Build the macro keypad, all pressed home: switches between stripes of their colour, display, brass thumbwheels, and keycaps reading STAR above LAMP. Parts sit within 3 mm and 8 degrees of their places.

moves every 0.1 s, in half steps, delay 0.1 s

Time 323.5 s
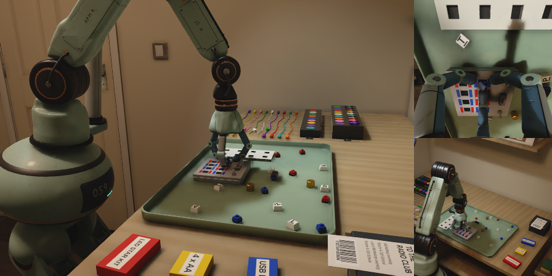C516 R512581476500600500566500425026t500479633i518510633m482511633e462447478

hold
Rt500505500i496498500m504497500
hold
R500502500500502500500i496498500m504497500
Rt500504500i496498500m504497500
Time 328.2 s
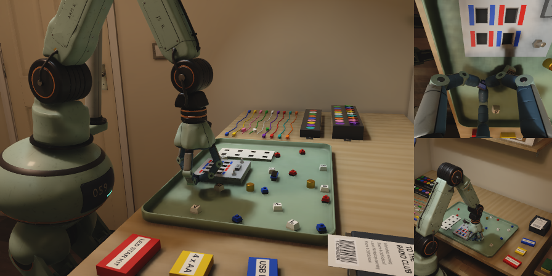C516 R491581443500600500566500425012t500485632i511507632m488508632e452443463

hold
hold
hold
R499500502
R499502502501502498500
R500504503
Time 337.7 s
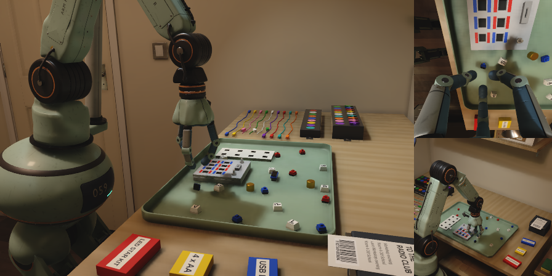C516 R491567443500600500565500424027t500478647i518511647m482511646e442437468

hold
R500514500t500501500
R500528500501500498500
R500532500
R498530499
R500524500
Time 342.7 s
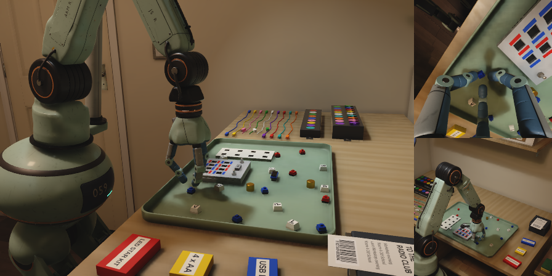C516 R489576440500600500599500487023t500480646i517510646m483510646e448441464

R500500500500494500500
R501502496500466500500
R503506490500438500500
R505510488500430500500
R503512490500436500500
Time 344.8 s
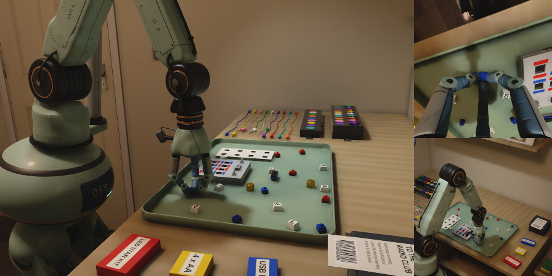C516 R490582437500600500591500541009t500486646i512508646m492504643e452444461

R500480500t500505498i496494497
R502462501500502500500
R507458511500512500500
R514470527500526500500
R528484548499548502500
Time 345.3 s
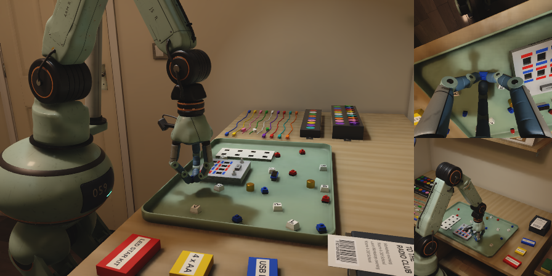C516 R491574439500600501594500535008t500486646i512508646m493504643e448441463

R543494571499572502500
R552500589500588500500
R555502597501598498500
R553500593501594498500
R547500585500586500500
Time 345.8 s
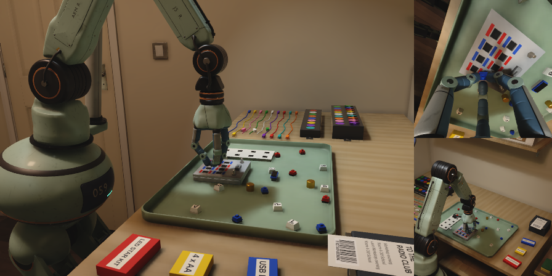C516 R504573461499600500592501462008t500486646i512508646m493504643e452441471

R538500567500568500500i497493498m501500500
R524500543501544498500
R511500522501524498500
R504500508
R502500501501502498500
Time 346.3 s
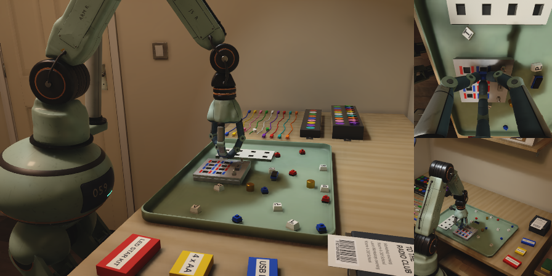C516 R511573474499600500565500424008t500486646i513507646m494504643e456443477

hold
hold
hold
R500510500
R500520497
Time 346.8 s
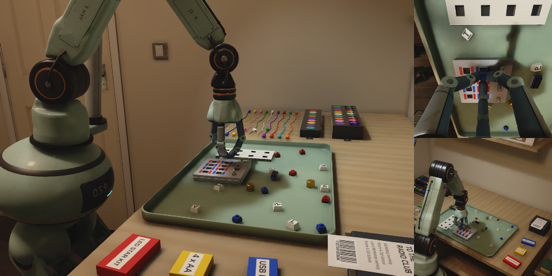C516 R511573474500600500565500424008t500486646i513507646m494504643e456443477

R500518497
R501512498
hold
hold
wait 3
Rt500502499i497497498
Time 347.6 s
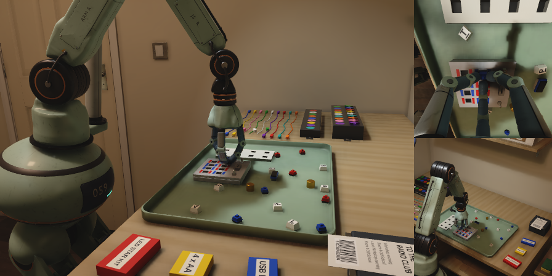C516 R511577473500600500565500424008t500486646i513507646m494504643e459445477

R500500500498500499500t500501500i499500500
Rt500498500i502501500m498501500
Rt500496500i504502500m496502500
Rt500493500i506503500m492505502
Rt500494500m491505502
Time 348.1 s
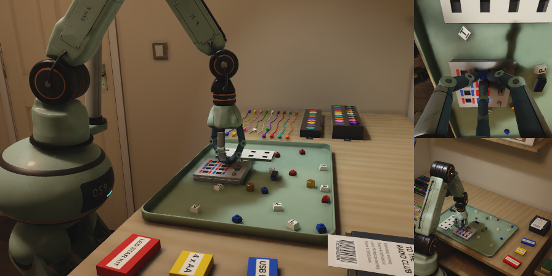C516 R511577473500600500565499424013t500483646i515509647m492505643e458445477

Rm492504503
Rm494503502
Rt500501500i498499499m498501501
R502490504t500504499i494496498m504498499
R501482508502500501500t500504500i496497500m503498500
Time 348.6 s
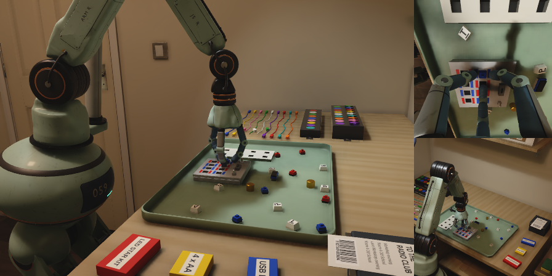C516 R511576473500600500565500424026t500479646i518511646m483510646e458445477

R500484510t500504501i497498501m503498501
R501494508t500503501i497498501m502499501
R503498505t500504500m503499500
R502500501t500504498i495497498m505497498
Rt500501500i499500500m500499500
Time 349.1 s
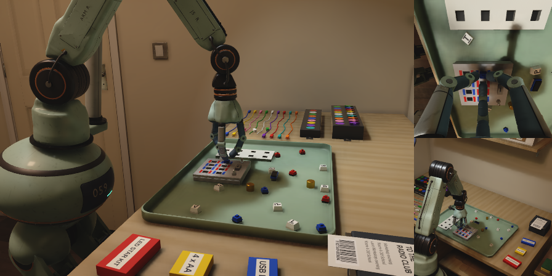C516 R512574476500600500565500424014t500485647i513507647m487508646e457444478

Rt500503499i495498498m504498498
Rt500503501i497498501m502499501
Rt500504501m503499501
Rt500504501i497498501m502499501
Rt500505500i495497500m504498500
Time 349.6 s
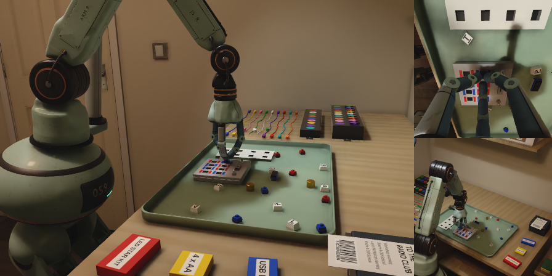C516 R512574475500600500565500424005t500489647i509505647m491506647e457444478

Rt500506500m504497500
Rm504497500
R500504500t500503499i496498498m502499499
R500508500t500506497i492495496m506496497
R500512500
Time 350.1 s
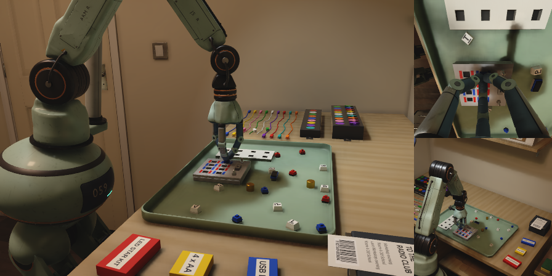C516 R512574475500600500565500424000t500493648i507504648m493504647e457444478

R500512500m506496497
R500514500t500507496i490495495m509495495
R498516499i491495495
R498518499
hold
hold
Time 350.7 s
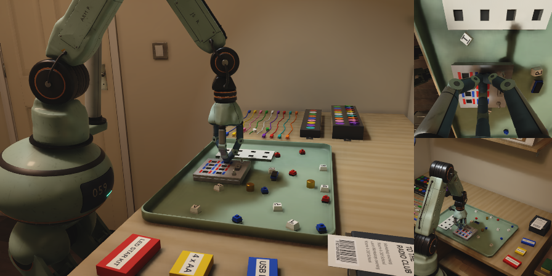C516 R512575475501600500565500424000t500494647i505503647m493504647e458444478

R497504500
R498492499
R500484500t500507497
R504482498500502500500
R519486492500508500500t500502498i496498496m504498496
R540492483500516500500t500492499i506503498m495503498
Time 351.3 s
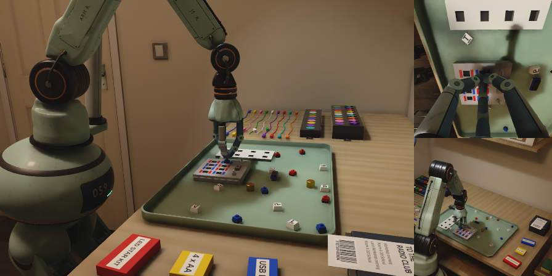C516 R512573475500600500565500424000t500494647i505503648m493504647e456443478

R568496473500524500500t500486499i512507499m489506499
R588498466500532500500t500487500i512507500
R601500459500538500500m492505501
R607504458498540499500
R598514462498536499500
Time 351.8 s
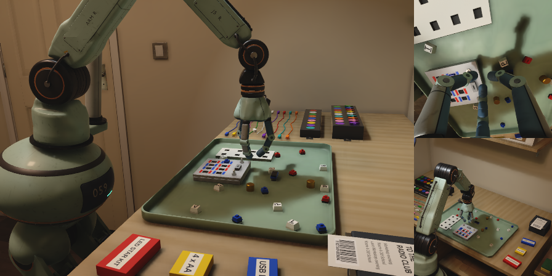C516 R532571467499600501544501410023t500480646i517510646m483510646e467452474

R583522465498532499500
R559522476498522499500
R534518487498512499500
R515510494500506497500
R504504498
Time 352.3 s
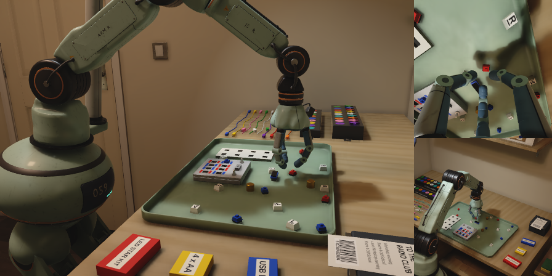C516 R551576459499600500520500402026t500479646i518511647m482511646e479467471

R500500500500500500500
hold
hold
R500510500498498499500
R503520500498496499500
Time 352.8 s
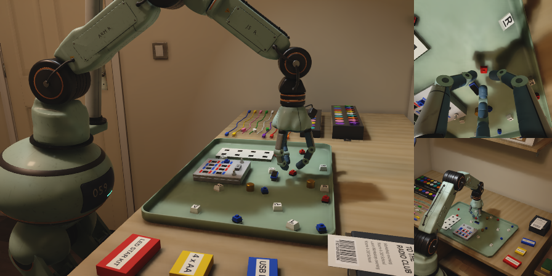C516 R552576459499600500519500402026t500479646i518511647m482511646e480467471

R503524500
R501522498
R500516500
R500508500
R500504500
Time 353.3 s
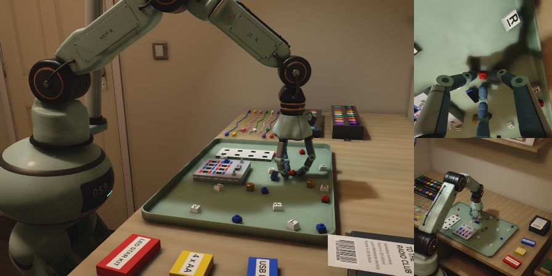C516 R552582459500600499521500402026t500479646i518511647m482511646e481470471

hold
hold
Rt500510500i491495500m509495500
Rt500503499i496498499m503498499
Rt500506498i493495497m507496497
Rt500506497i493496496m507496496
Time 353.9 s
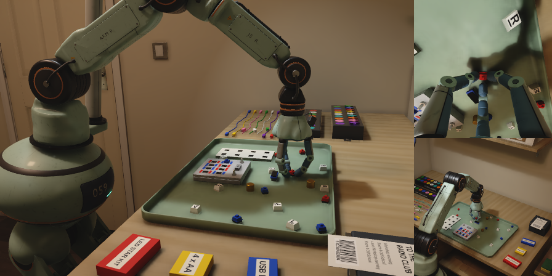C516 R552582459500600500521500402016t500483646i514508646m487508646e481470471

Ri494496498m506496498
Ri496497499
R500498500t500504499i497496499m501499500
R500492500i497495498
R500478500503500500500
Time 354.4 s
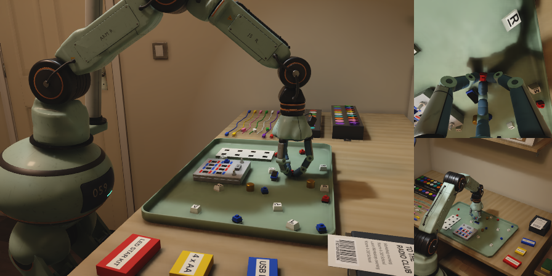C516 R552582459500600499521499402009t500486646i511508646m493504643e481470471

R497460500i496495498m501500500
R486458501500496500500
R469470506500488500500
R444484511500480500500
R418494515500472500500t500505498i496494497
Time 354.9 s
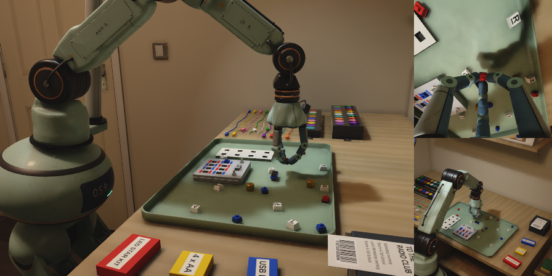C516 R547574460501600500527500404008t500485646i511508646m493504643e477463471

R398498520500466500500
R386500523499462502500
R390500521500462503500
R401500520500466503500
R423500515502474501500
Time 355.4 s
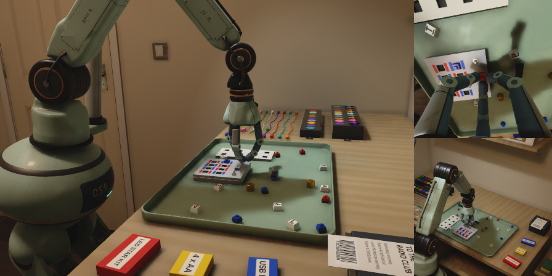C516 R519573465501600500556500417008t500486646i511508646m493504643e462448474

R448500509502482501500
R473500504499490502500
hold
R499502502i497493497
hold
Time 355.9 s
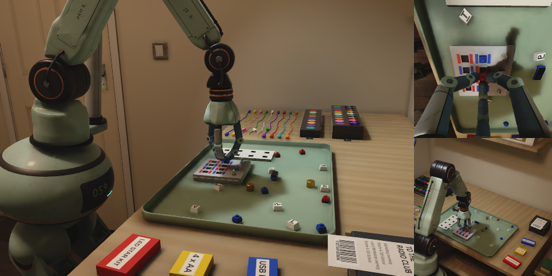C516 R509573467501600500566499425008t500486646i511508646m493504643e455442475

R500500500
hold
hold
hold
R502510501
R502520501502502501500
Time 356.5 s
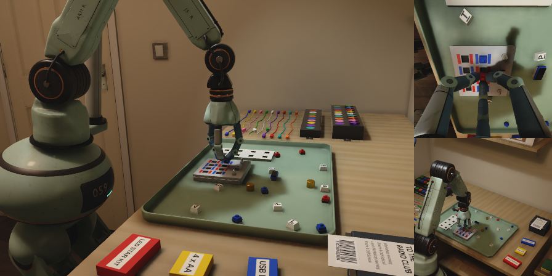C516 R509573468500600500566500425008t500485646i512507646m493504643e455442475

R502518501
R502512501t500504499i497496498
Rt500501500i499498500
Rt500499500i501501500m499501500
Rt500497499i503501500m497502500
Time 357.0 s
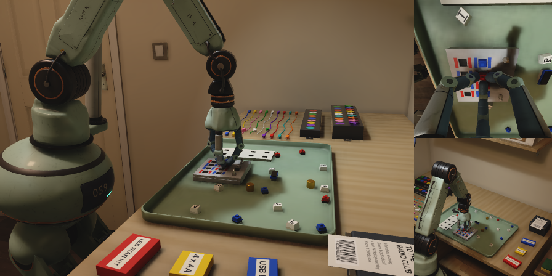C516 R509577468500600501565501424008t500485647i512507646m493504643e458445474

Rt500495499i504502499m495503500
Rt500493500i506503500m491505502
Rt500496501m491505503
hold
Rm496502501
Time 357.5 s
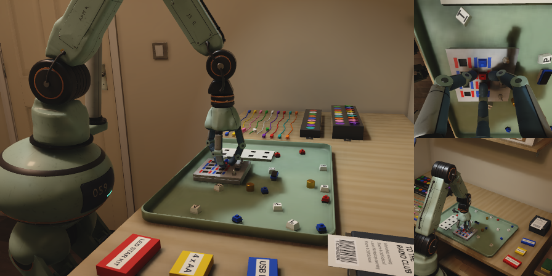C516 R509577468500600500565501424023t500478646i518510646m486509645e458444474

Rm497501501
hold
hold
R500490503t500503499i497498499m502499499
R501480506498500499500t500506497i493496497m507496497
R501484506t500505500i496498500m504498500
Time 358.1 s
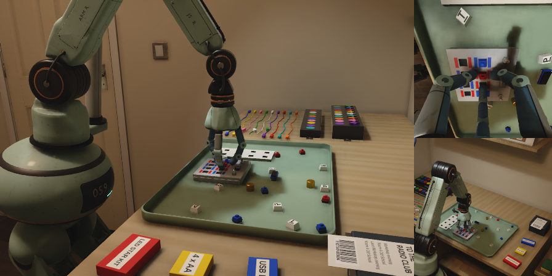C516 R509576468500600500565500424027t500479647i519511646m481511646e457444475

R501494506i498499501
R500498503t500502502i499499502m501499502
Rt500503501i497498501m503498501
Rt500503499i497498499m503498499
Rt500505500i496498500m504498500
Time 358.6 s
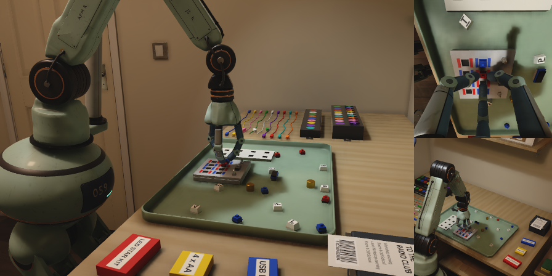C516 R510574469500600500565500424016t500485647i514508647m486508647e455443475

Rt500506500i496497500m504497500
hold
Rt500505500i496497500m504497500
Rt500505500i495497500m505498500
Ri495498500m505498500
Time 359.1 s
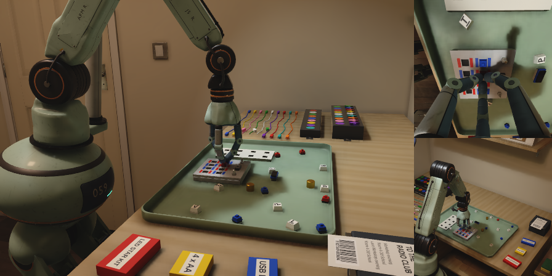C516 R509574469500600500565500424003t500492647i509505647m491505647e455443475

Rt500503499i497499499m503499499
R500504500t500506497i494496496m506496496
R500508500i494496496m507496496
R500512500i494496497
R500512500m506496497
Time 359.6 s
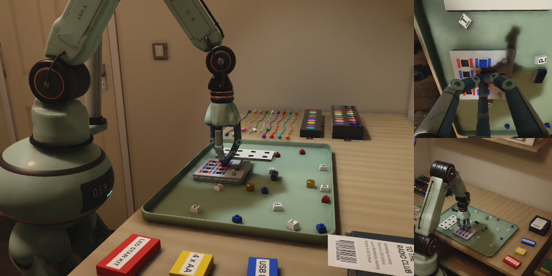C516 R509574469500600500565500424000t500494647i507504647m493504647e456443475

R500512500t500508497i492495496m509494495
R500516500
hold
hold
R501504498
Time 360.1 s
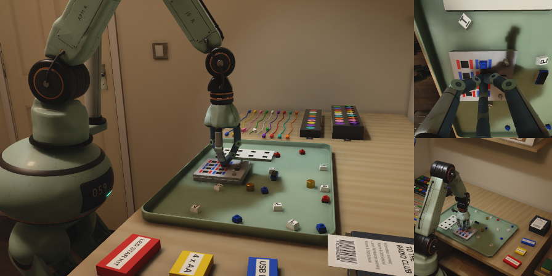C516 R509575469501600500565500424000t500495647i506504647m493505647e457444475

R501492498
R503484500t500506496
R505482504t500506496
R523486513t500501498i497498497m504497497
R546492522t500492499i506503499m495502499
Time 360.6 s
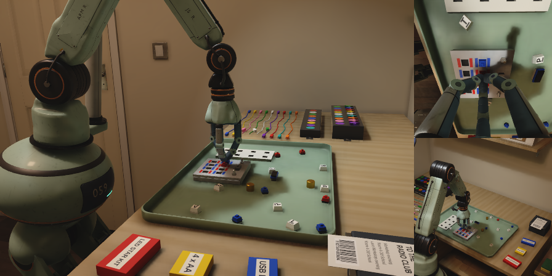C516 R510572469500600500565500424000t500494647i506504647m493504647e455443476

R576496539t500486499i511506499m489506499
R602498552t500486500i511507500m489506500
R617500562t500491500
R623502564
R626502567i502501500
